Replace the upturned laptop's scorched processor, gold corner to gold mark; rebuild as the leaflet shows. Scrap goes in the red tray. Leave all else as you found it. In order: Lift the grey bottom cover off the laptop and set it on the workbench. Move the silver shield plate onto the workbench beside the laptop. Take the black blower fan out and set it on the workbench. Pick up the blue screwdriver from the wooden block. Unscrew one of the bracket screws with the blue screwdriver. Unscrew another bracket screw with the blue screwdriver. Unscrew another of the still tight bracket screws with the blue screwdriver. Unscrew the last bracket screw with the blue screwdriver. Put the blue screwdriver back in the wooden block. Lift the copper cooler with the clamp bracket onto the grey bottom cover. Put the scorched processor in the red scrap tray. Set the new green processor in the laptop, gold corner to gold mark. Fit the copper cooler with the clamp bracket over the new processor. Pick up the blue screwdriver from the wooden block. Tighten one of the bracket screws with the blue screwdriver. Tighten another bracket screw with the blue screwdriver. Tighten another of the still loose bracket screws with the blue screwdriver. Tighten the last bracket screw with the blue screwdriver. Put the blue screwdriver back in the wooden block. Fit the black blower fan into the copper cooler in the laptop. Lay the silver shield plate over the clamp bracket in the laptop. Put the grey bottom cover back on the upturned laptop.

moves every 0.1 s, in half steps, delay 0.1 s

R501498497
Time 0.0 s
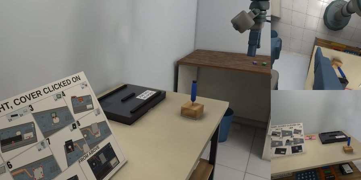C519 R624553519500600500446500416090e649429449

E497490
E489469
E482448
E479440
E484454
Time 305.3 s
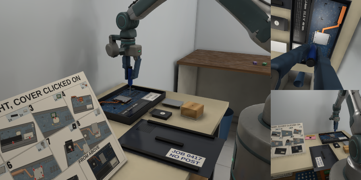C519 R491581525500600500413500549020e556474470

R494496487501374502500
R499496486500374500500
R502498486500374500500
R503496486500372500500
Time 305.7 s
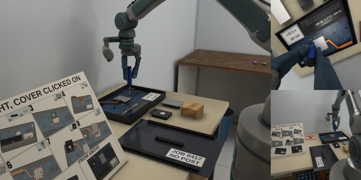C519 R489581523499600500407500464020e555473469

R504498486500372500500
R507496487500372500500
R510498489500374500500
R512496492500374500500
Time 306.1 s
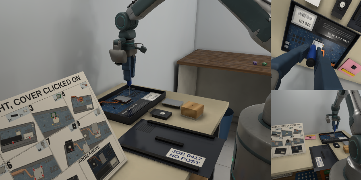C519 R490581521500600500469500405020e556472467

R512496495500374500500
R512496498500374500500
R515498501500374500500
R515500502500372500500
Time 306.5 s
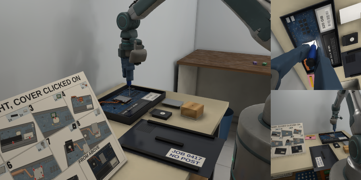C519 R492581520500600500553500415020e557470467

R511500503500380500500
R507504503500424500500
R502506499502480499500
R499506496502546500500
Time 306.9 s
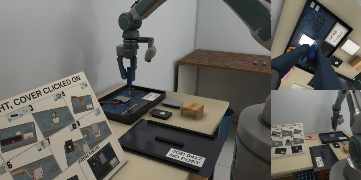C519 R494581521500600499597500476020e558470467

R494504491502594500500
R489502493501622502500
R488502496500626500500
R489502500499626501500
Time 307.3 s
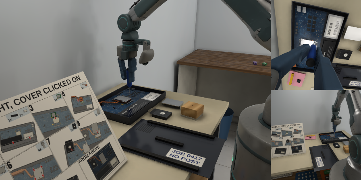C519 R493582520501600501572500431020e557471467

R489502502499626502500
R490502503501628503500
R491502505502628502500
R493502509502626502500
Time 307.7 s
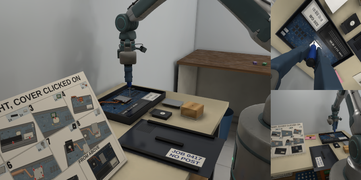C519 R491582521501600500493500400020e555473468

R495502510501626502500
R497502511501628502500
R499502511501628501500
R503502510502628501500
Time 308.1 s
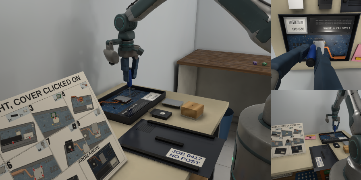C519 R489582523500600499419500442020e555474469

R507502509502626501500
R509502508502626500500
R510502508502626500500
R512502505502628499500
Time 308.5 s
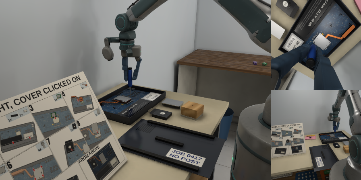C519 R490582525500600500403500525020e555474470

R513502503502628499500
R513502500502628499500
R514502495501628498500
R512500492500628500500
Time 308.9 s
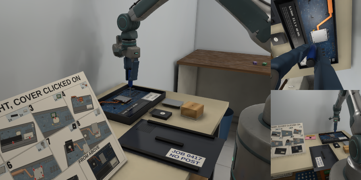C519 R492582526500600500458500591020e556474470

R512500492500618500500
R508492494500578500500
R503486495
R501486497
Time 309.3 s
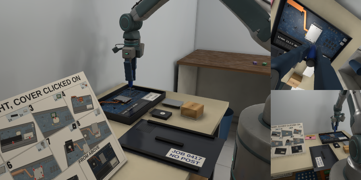C519 R494582525499600500532500595020e558472470

R501490497
hold
hold
hold
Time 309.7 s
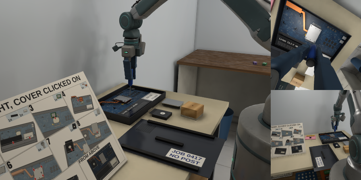C519 R494581525500600500534500594020e558471469

R498498501500450500500
R492498503500402500500
R488500503500374500500
R490500500500374502500
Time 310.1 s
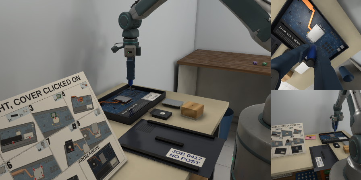C519 R493581526500600500492500600020e557472470

R490498498500374502500
R491496496499374502500
R490496493500374500500
R491498492501374501500
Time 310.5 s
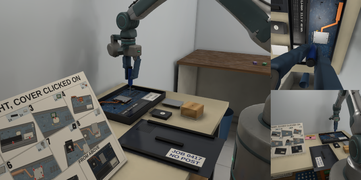C519 R491581526500600500418500558020e556474470

R492496490501374502500
R497496488499374502500
R499496486498374500500
R500498486500374500500
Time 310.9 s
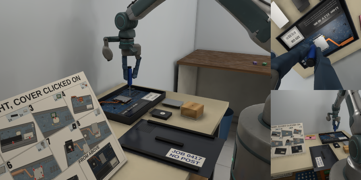C519 R490581524499600500403499474020e555474469

R503498486500372500500
R504496486500372500500
R507496487500374500500
R510498489500374500500
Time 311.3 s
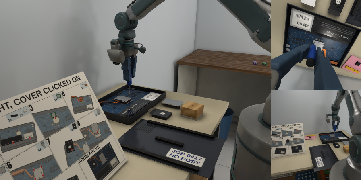C519 R490581522500600500459500409020e555472468

R512498492500374500500
R512496495500372500500
R512496497500372500500
R515498499500374500500
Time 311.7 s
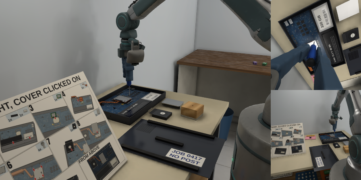C519 R492581520500600500544500410020e556471467

R513500501500374500500
R511500503500382500500
R507504503500424500500
R504506500500478500500
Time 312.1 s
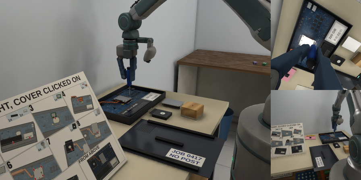C519 R494581521500600500596500472020e558470467

R499506496500546500500
R494504493500594500500
R489502493500622500500
R488502496500626500500
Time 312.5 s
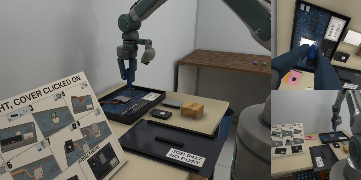C519 R493582521500600500580500440020e557471467

R487502498500628500500
R490502501502628501500
R490502503501628503500
R491502507502626502500
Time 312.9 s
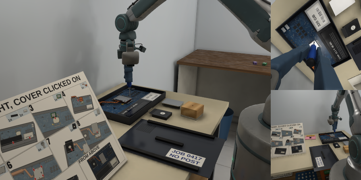C519 R491582521501600500504500400020e555472467

R493502509500626502500
R495502510500628500500
R499502510503628501500
R501502510503628500500
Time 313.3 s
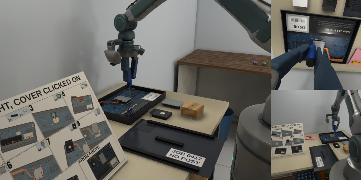C519 R489582523501600499426500433020e554474469

R505502511502628501500
R506502511502628501500
R508502510502628500500
R510502506502628500500
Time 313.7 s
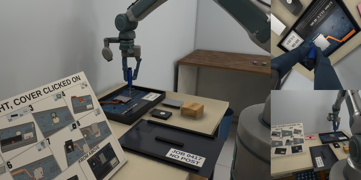C519 R490582525500600499401500515020e555475470

R512502505502628499500
R513502503502626499500
R513502500502626499500
R514500495501628498500
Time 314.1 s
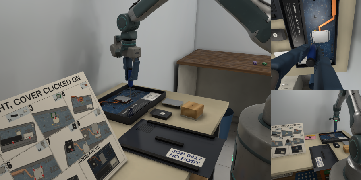C519 R492582526500600499448500585020e556474470

R512500493501628498500
R512500492500620498500
R508492492500578500500
R503486495500534500500
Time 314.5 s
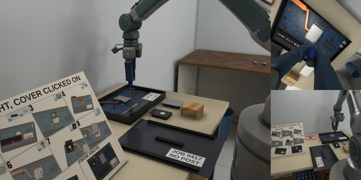C519 R494582525500600500529500596020e557473470

R501486497
hold
hold
R498496501500450500500
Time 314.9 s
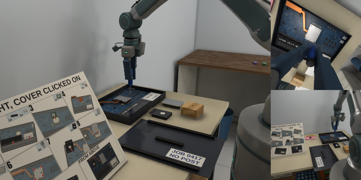C519 R494581525500600500535500594020e558472469

R494496502501400502500
R490498502500374502500
R490498502500374502500
R490498500500374500500
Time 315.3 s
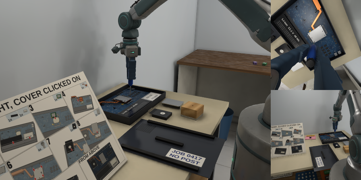C519 R493581526500600500471500596020e557472470

R488496497502374501500
R489498492502374501500
R491496490500374503500
R494496490498374501500
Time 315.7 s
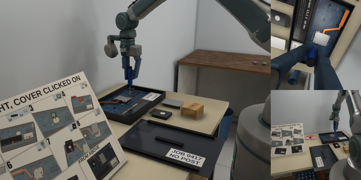C519 R490581525500600501408500539020e556474469

R497496488500374500500
R499498486500374500500
R500498486500374500500
R503496486500372500500
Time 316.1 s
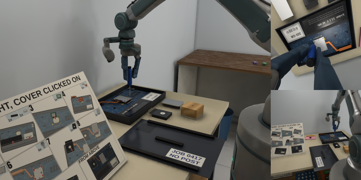C519 R490581523500600500411500454020e555473469

R506496487500372500500
R507496487500374500500
R510498489500374500500
R510498492500372500500
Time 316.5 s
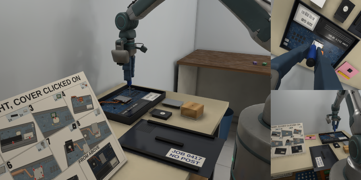C519 R490581521500600500479500402020e556472467

R514498495500372500500
R514496498500374500500
R513496498500374500500
R512498503500374500500
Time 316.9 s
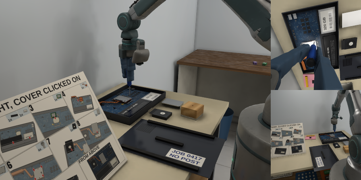C519 R493581520500600500562500422020e557470467

R511502503500380500500
R508500502500422500500
R504498500502468499500
hold
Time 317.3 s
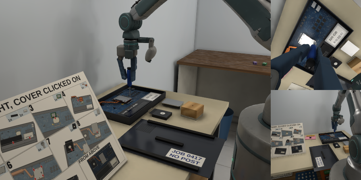C519 R494581521500600500598500478020e558470467

hold
R502502498
R500506498500510500500
R497508495500550500500
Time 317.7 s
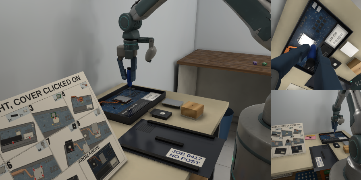C519 R494582521500600500598500478020e558470467

R492504494500594500500
R491502493501620502500
R490502494499626503500
R489502500499628501500
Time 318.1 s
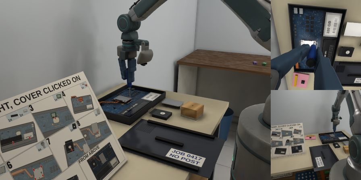C519 R493582520500600501565500424020e557471467

R487502501499628502500
R490502505500628500500
R491502505502626500500
R493502509500626502500
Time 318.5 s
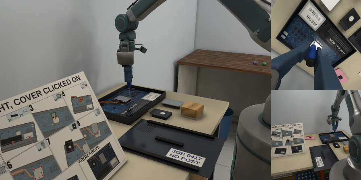C519 R490582521501600500482500402020e555472468

R496502509501626502500
R499502510501628502500
R501502510503628500500
R503502510503628500500
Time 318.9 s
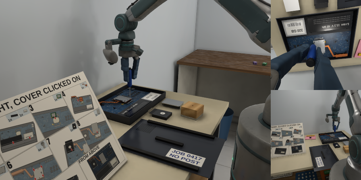C519 R490582523500600499413500451020e555474469

R506502511502626501500
R508502510500628500500
R510502508502622500500
R509502504502596500500
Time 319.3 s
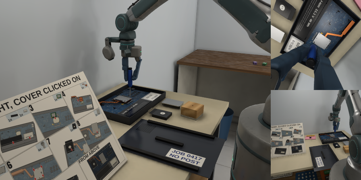C519 R490582525500600499406500535020e555475470

R507502501502566499500
R507502500502548499500
R507502499502544499500
R500498497500490500500
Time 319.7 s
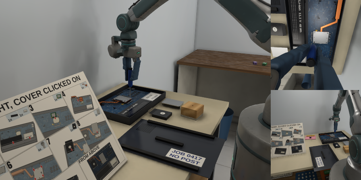C519 R492582526500600500431500572020e555474470

hold
hold
hold
hold
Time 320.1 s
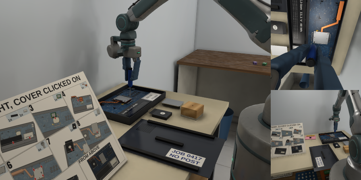C519 R491582526500600500425501566020e555475470

R501498499
R504498499500514500500
R507500499501558501500
R510502499501586501500
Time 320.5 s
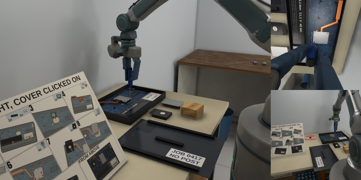C519 R492582526500600499430500571020e555474470

R508504499500564500500
hold
R503504499501506498500
hold
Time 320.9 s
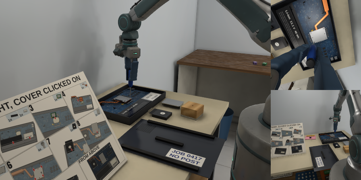C519 R493582526499600499460500591020e556474470

hold
hold
R501500498500486500500
R498496499500472500500
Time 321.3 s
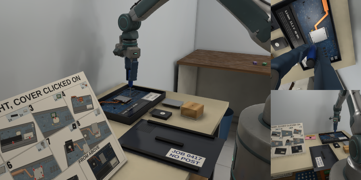C519 R493582526499600500460500592020e556474470

R499490497501474498500
R499482497503480499500
R490482497502454501500
R482490495499416502500
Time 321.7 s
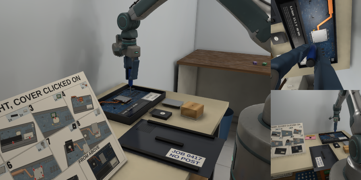C519 R492581526500600500445500583020e556473470

R475498493500392500500
R475498490501386501500
R478496487501386502500
R481496488501386502500
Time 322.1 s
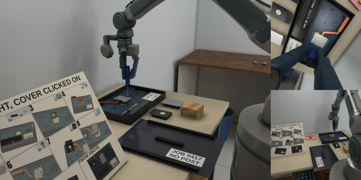C519 R487580525500600500403500524020e554475469

R482498487500386500500
R483498485500386500500
R486498484500388500500
R489496486499388502500
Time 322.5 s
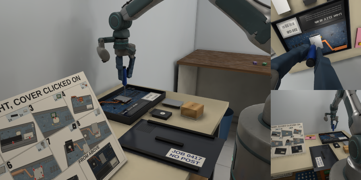C519 R483580522500600500415500448020e552476469

R490496487499386502500
R492496488501386501500
R493498488501386502500
R494498489500386500500
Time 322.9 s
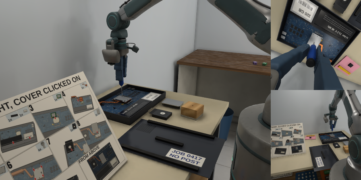C519 R481580520499600500477500403020e551477468

R495496493500386500500
R496496496502386500500
R499498498502386501500
R498498499502386501500
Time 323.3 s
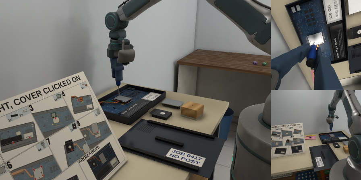C519 R480580519500600500553500415020e550477467

R497498500500386500500
R494496502500386500500
R493498504501386502500
R492498507501386502500
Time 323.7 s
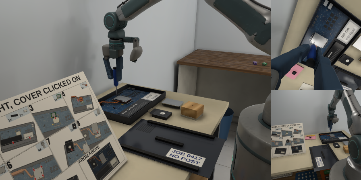C519 R479580520500600500598500478020e549478467

R491496507500386502500
R489496507502394500500
R493498504502430501500
hold
